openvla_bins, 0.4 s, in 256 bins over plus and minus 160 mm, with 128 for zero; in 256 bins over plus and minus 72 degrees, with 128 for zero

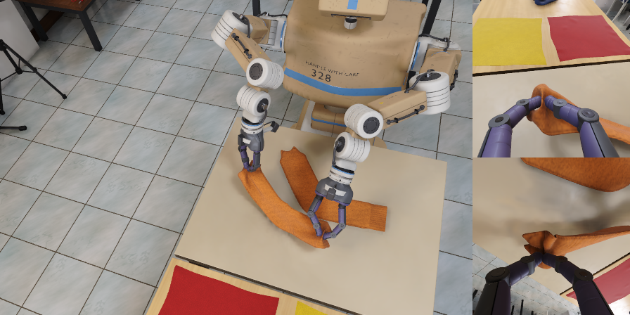R 41 33 1208, -2 77 64, 48 57 -67, 0, tips 0 -19 145, 0 -6 143. L 215 193 1075, -30 93 23, -89 -36 27, 0, tips 0 -2 143, 0 -19 144. Base. Camera 1894, -9 -58 -81

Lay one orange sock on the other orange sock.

183 121 129 143 135 117 0 128 128 128 128 128 128 180 106 139 141 133 119 0 128 128 128 128 128 128 128 128 128
